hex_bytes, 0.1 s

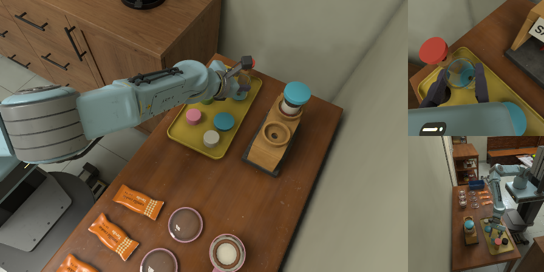R 130 590 497, 78 51 37, 44 -2 -90, 49. Camera 661, 2 87 50, 100 -3 0

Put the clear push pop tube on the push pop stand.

85485C7947AB7FE833619
